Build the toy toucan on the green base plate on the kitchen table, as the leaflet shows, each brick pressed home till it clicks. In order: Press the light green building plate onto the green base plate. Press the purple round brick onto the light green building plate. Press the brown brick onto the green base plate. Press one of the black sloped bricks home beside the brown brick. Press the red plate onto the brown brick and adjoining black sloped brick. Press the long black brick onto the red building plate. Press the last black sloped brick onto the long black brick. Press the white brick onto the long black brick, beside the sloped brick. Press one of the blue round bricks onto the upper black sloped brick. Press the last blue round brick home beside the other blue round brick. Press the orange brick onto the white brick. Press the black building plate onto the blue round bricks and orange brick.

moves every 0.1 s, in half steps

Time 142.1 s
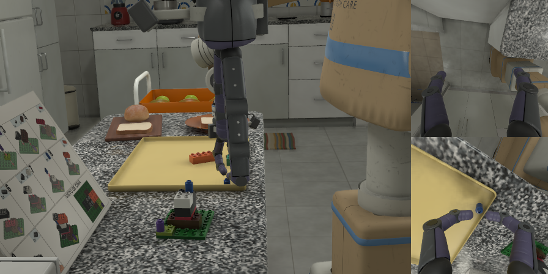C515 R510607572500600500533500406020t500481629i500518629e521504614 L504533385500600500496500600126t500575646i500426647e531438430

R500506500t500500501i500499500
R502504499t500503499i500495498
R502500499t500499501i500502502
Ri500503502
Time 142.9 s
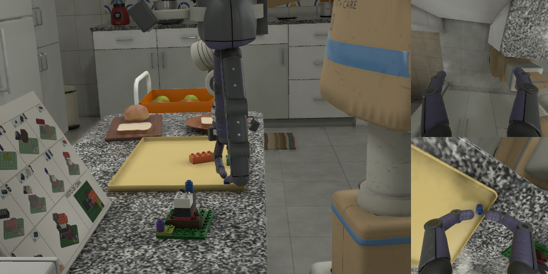C515 R510608572500600500533500406015t500484630i500516631e521504613 L504533385500600500496500600126t500575646i500426647e531438430

Ri500495500
Rt500503500i500495500
Rt500502500i500495500
Rt500503500i500495500
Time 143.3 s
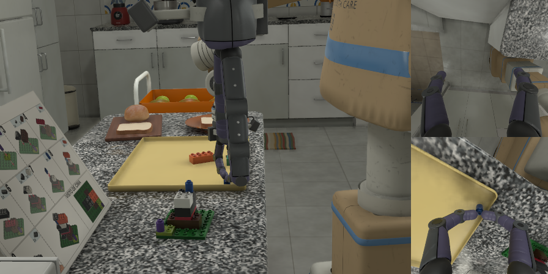C515 R510608572500600500533500406006t500488630i500511631e521504613 L504533385500600500496500600126t500575646i500426647e531438430

Rt500504500i500495500
Rt500500499i500498499
Rt500502497i500495496
hold
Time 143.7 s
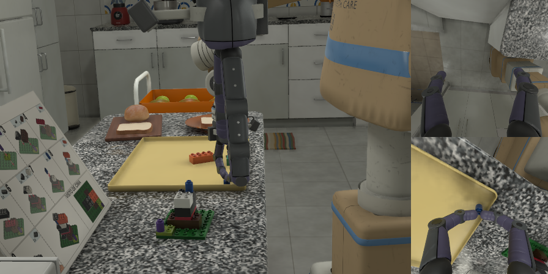C515 R510608572500600500533500406004t500489630i500509630e521504613 L504533385500600500496500600126t500575646i500426647e531438430

Rt500504498i500494497
Rt500505498i500493497
Ri500492496
Rt500506497i500491495
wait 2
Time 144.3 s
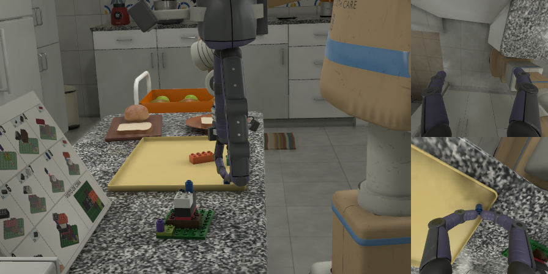C515 R510608572500600500533500406004t500489630i500509631e521504613 L504533385500600500496500600126t500575646i500426647e531438430

R502490499
R502480499500502500500
R501462497
R498444494500504500500
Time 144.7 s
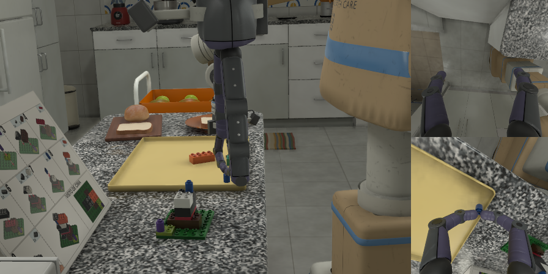C515 R510604572500600500533500405004t500489630i500509631e521502614 L504533385500600500496500600126t500575646i500426647e531438430

R495428487500506500500
R491418476500510500500
R480424460502516499500e469452469
R472436444501520497500e457458450
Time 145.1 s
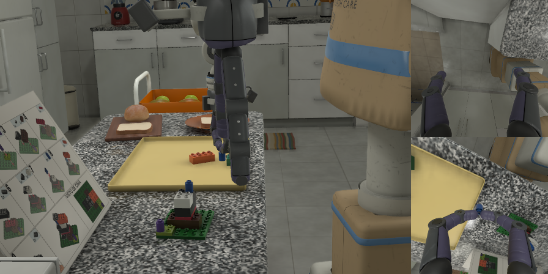C515 R507587566499600500524500403004t500489630i500509631e519494612 L504532385500600500496500600126t500575646i500426647e531438430

R461452427501524497500e448470432
R457464416500528500500e449482423
R453472407500528500500e449476408
R451474405498528501500e457466405
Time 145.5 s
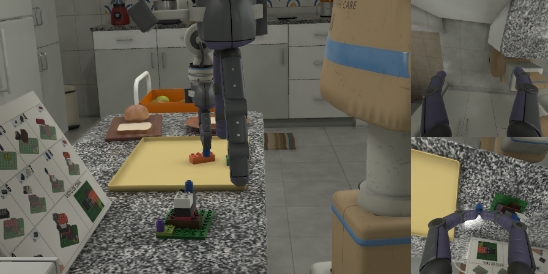C515 R499581551500600500507500400004t500489630i500509631e508488597 L504533385500600500496500600126t500575646i500426647e531438430

R449478408500526500500
R452480409498526501500
R461490423498520501500
R467498438499516503500
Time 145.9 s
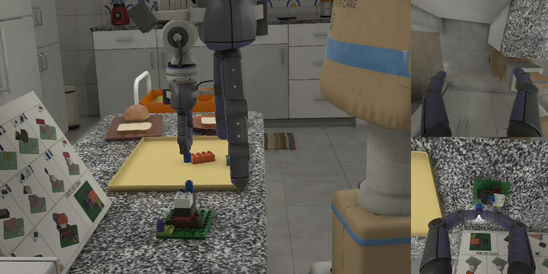C515 R488578530501600500488500401004t500489630i500509631e502485578 L504533385500600500496500600126t500575646i500426647e531438430

R476516456501512502500
R484532470501508502500
R492540484498504501500
R497538493498502501500
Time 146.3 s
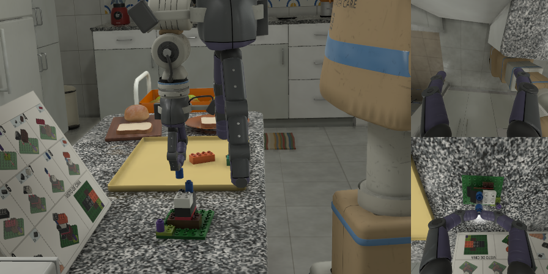C515 R484585524501600500483500401004t500489630i500509631e501490569 L504533385500600500496500600126t500575646i500426647e531438430

R502528499
R503518501
hold
hold
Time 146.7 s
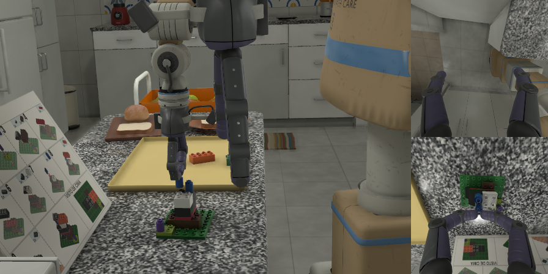C515 R484589524500600500483500401004t500489630i500509631e501493568 L504533385500600500496500600126t500575646i500426647e531438430

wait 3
R503498503
R504498505
hold
hold
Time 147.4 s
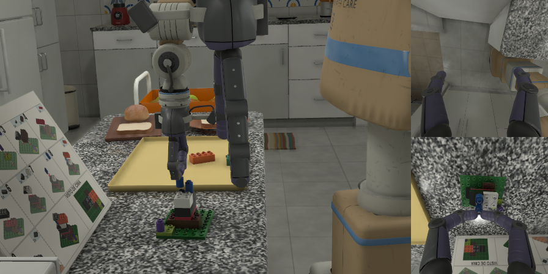C515 R485589525500600500483500401004t500489630i500509631e501493569 L504533385500600500496500600126t500575646i500426647e531438430

hold
R503498501
R506502500
R506504500
R505504502
R503504503
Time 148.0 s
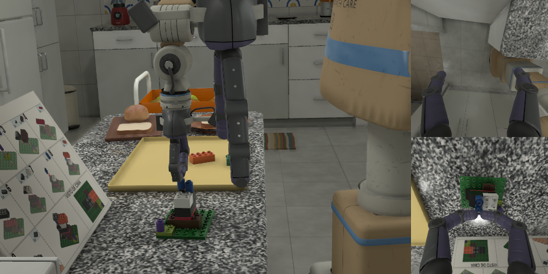C515 R485590525500600500483500401004t500489630i500509631e501494569 L504533385500600500496500600126t500575646i500426647e531438430

R503506501
R503508501
R503510501
R503508501
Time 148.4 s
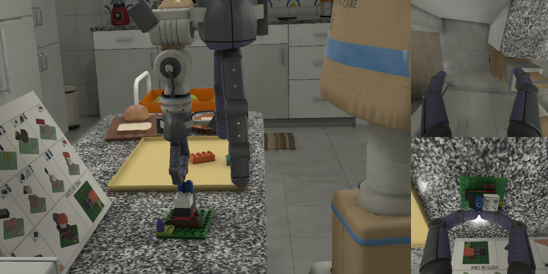C515 R485591525500600500483500401004t500489630i500509631e501495569 L504533385500600500496500600126t500575646i500426647e531438430

R503506501
R503508501
R501498502
R503496501
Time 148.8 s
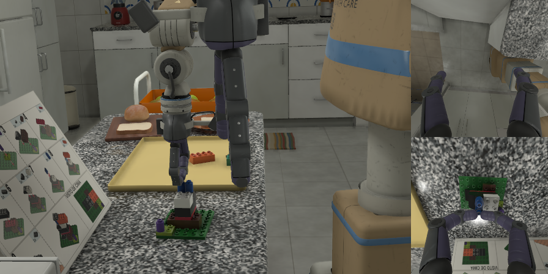C515 R485591525500600500483500401004t500489630i500509630e501495568 L504533385500600500496500600126t500575646i500426647e531438430

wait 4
Rt500505497i500492496
R503496501t500502499i500497499
Rt500499500i500501500
Rt500497500i500503500
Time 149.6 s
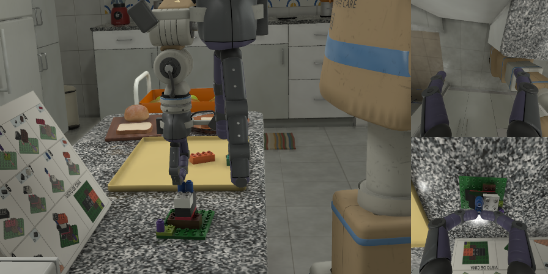C515 R485591525500600500483500401004t500489630i500509631e501495569 L504533385500600500496500600126t500575646i500426647e531438430

Rt500494500i500506500
R503496503t500486500i500516500
R503488503t500484500i500518500
R502476506
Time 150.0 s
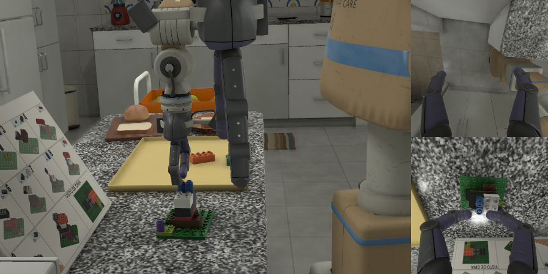C515 R485590525500600500483500401030t500475630i500522631e501494569 L504533385500600500496500600126t500575646i500426647e531438430

R504462516
R505454530500498500500
R511464550500494500500
R512482568500492500500
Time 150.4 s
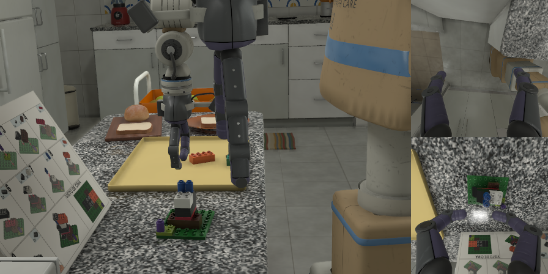C515 R486583530500600500485500401043t500470630i500530631e502489576 L504533385500600500496500600126t500575646i500426647e531438430

R515498589500488500500
R517506605500486500500
R520510612500484500500e536498593
R519514615502482499500e538494588
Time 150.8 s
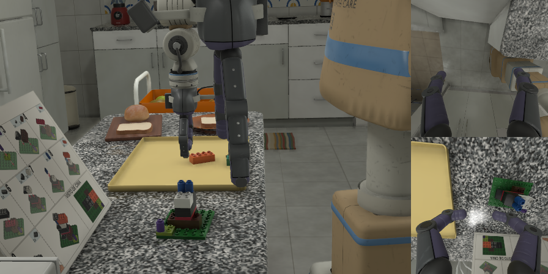C515 R489584548500600500493500400043t500470630i500530631e507489594 L504533385500600500496500600126t500575646i500426647e531438430

R519514615502480499500
R519514615500480500500
R519516615500480500500
R520516612502480499500
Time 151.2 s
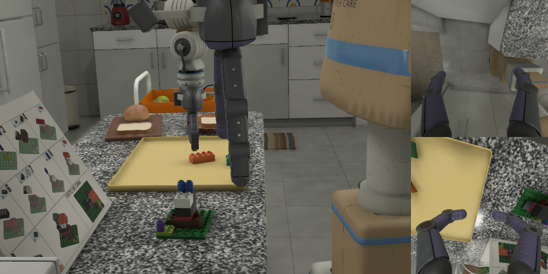C515 R492588575500600499509499400043t500470630i500530631e519489613 L504533385500600500496500600126t500575646i500426647e531438430

R518518613502480499500
R518518613500480500500
R520518612500482500500
R519518611503482501500
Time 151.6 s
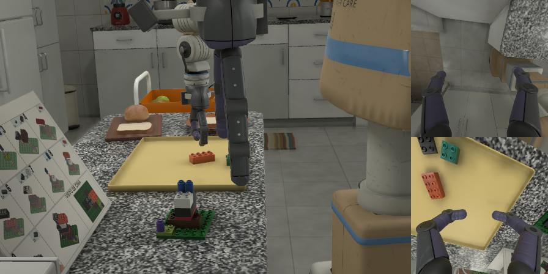C515 R496592598500600499522499402043t500470630i500530631e532491625 L504533385500600500496500600126t500575646i500426647e531438430

R519520609503482501500e550518530
R515520599503484501500e538522522
R515522582502490499500
R512526570501492502500
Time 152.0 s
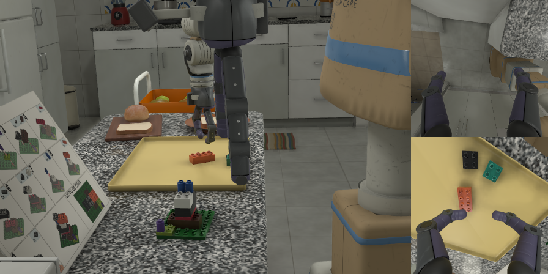C515 R499597619500600500532500405043t500470630i500530631e541495630 L504532385500600500496500600126t500575646i500426647e531438430

R511530550
R506532532503498501500
R503526514
R502520506
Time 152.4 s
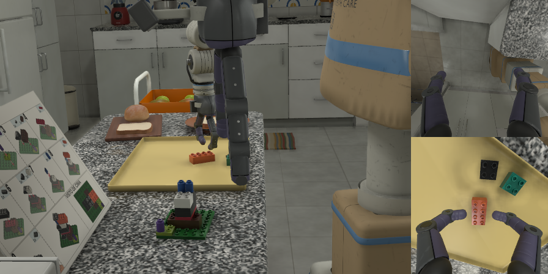C515 R500604627500600500534500406043t500470630i500530631e541498630 L504533385500600500496500600126t500575646i500426647e531438430

R503510501
hold
hold
hold
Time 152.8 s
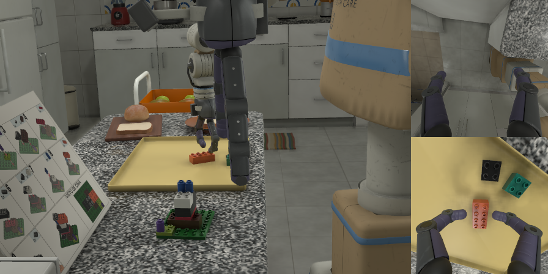C515 R500606628500600500534500406043t500470630i500530631e541499630 L504533385500600500496500600126t500575646i500426647e531438430

hold
R501496497
R500494496
hold
R500496496
hold
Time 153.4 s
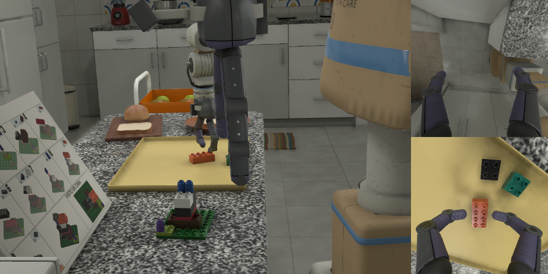C515 R500605627500600500534500406043t500470630i500530631e541498629 L504533385500600500496500600126t500575646i500426647e531438430

hold
R504504499
R504512499
R504518499
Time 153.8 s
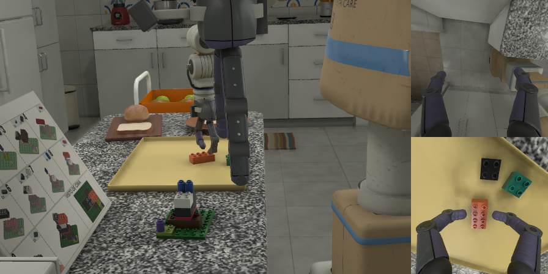C515 R500606627500600500534500406043t500470630i500530631e540499629 L504533385500600500496500600126t500575646i500426647e531438430

R502520499
R501516497
R501508497
hold
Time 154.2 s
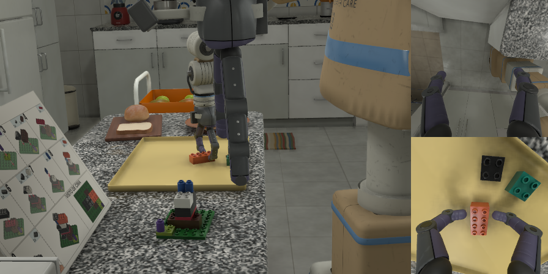C515 R500611627500600500534500406043t500470630i500530631e539501628 L504533385500600500496500600126t500575646i500426647e531438430

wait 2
Rt500507500i500495500
hold
Ri500495500
Rt500503500i500495500
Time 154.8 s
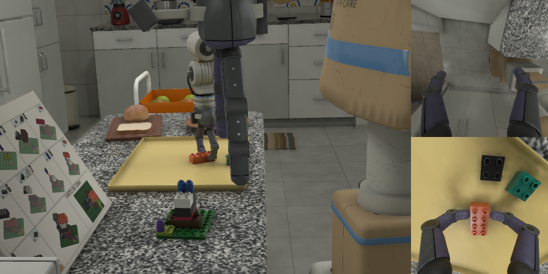C515 R500611627500600500534500406032t500476630i500525631e539501628 L504533385500600500496500600126t500575646i500426647e531438430

Ri500495500
Rt500497500i500495500
Rt500500499i500496498
Rt500507496i500488494
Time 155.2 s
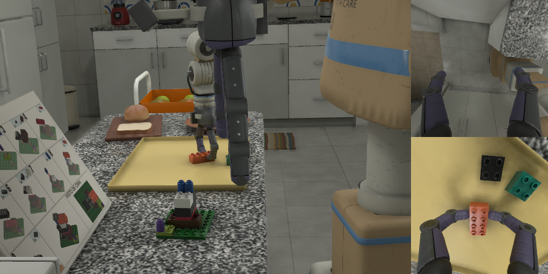C515 R500611627500600500534500406029t500475630i500521631e539501628 L504533385500600500496500600126t500575646i500426647e531438430

Rt500513493i500482489
Rt500513494i500482490
Rt500514494i500480490
hold
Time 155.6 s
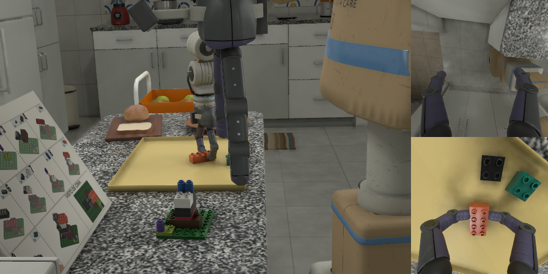C515 R500611627500600500534500406026t500478629i500520630e539501628 L504533385500600500496500600126t500575646i500426647e531438430

hold
Ri500479489
hold
R502494499
R504486499
R503472497
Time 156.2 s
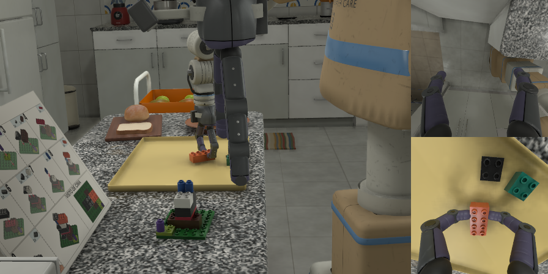C515 R500610627500600500534500406026t500478629i500520630e539501628 L504533385500600500496500600126t500575646i500426647e531438430

R500456496500498500500
R500438489500496500500
R500428478500494500500
R498428462500490500500
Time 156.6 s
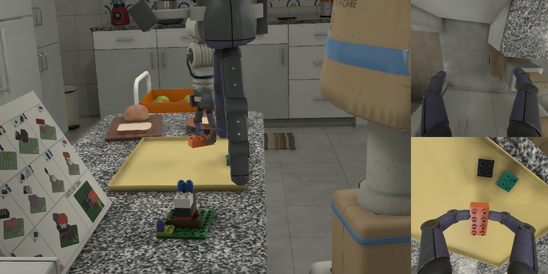C515 R500599625499600500537500407026t500478629i500520630e543496631 L504533385500600500496500600126t500575646i500426647e531438430

R494442446499484498500
R491456426499478498500e474478489
R489470410500474500500
R489478399500472500500
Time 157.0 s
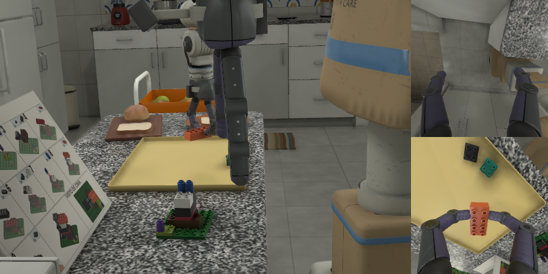C515 R498590611499600500550501413026t500478629i500520630e540492630 L504533385500600500496500600126t500575646i500426647e531438430

R490482390499470498500
R489484388499468498500
R488484385500466500500
R488484385500468500500
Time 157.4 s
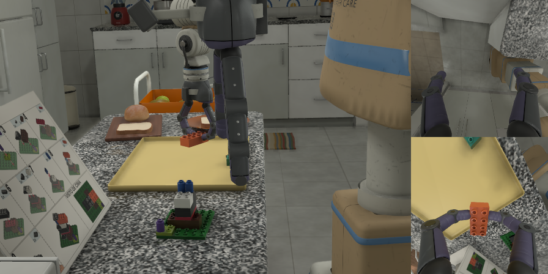C515 R495587589500600501568501427026t500478629i500520630e528491621 L504533385500600500496500600126t500575646i500426647e531438430

R488484387498468501500e432490434 Le499502498
R488484387497468499500e432486425
R487484389500468500500
R486484387500468500500
